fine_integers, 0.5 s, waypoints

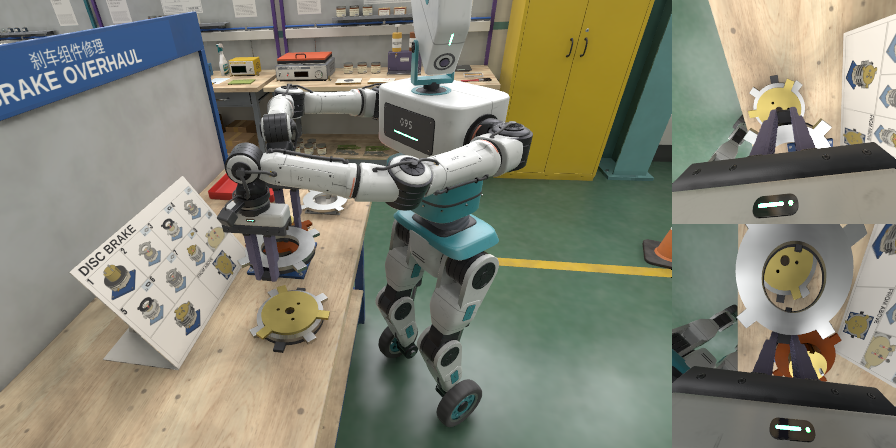R 497 -19 177, -1 0 -100, 76 -65 -1, 24. L 623 126 176, 0 0 -100, 75 -66 0, 24. Base. Camera 792 773 707, -40 -74 -54, -86 50 -6
49729,-1878,17678,-28526,-13052,182,2369,62263,12638,17613,28586,13006,-45,2371,0,0,0

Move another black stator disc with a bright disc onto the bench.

51632,3639,10898,-28582,-13071,341,0,64140,18241,10945,28633,13055,-70,0,-52,-15,3
